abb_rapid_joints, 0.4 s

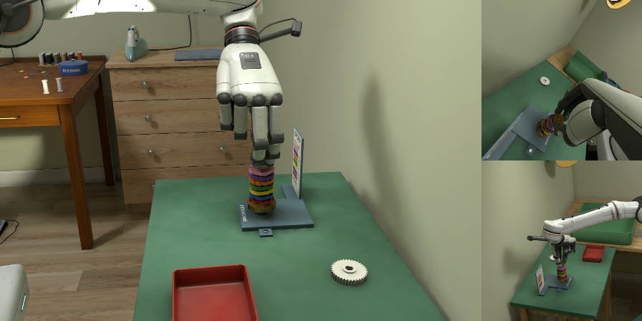R joints -23 28 69 -77 126 73, 633 105 134, 0 0 -100, -10 -99 0, 17, tips 23 47 176, 33 87 177, 8 83 176, -14 58 81, -31 58 74. Torso joints 321. Base. Camera 393 -658 454, 24 89 -39, 97 -26 -1
MoveAbsJ [-22.8,28.0,68.7,-77.0,126.3,72.7], vmax, fine, tool0;
g_MoveTo 17.3;
Set_thumb [22.7,46.5,176.0];
Set_index [33.5,86.9,177.2];
Set_middle [7.8,83.3,175.7];
Set_ring [-14.0,58.0,81.4];
Set_little [-30.6,58.4,73.7];
Set_torso [321.0];
Set_base [0.0,0.0,0.0];

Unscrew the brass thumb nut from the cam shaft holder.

MoveAbsJ [-22.6,12.1,90.5,-63.4,87.2,63.4], vmax, fine, tool0;
g_MoveTo 2.6;
Set_thumb [23.6,77.8,164.5];
Set_index [30.9,71.5,172.2];
Set_middle [7.9,73.3,171.8];
Set_ring [-14.5,60.2,79.8];
Set_little [-30.4,58.8,72.6];
Set_base [0.1,-0.1,0.0];
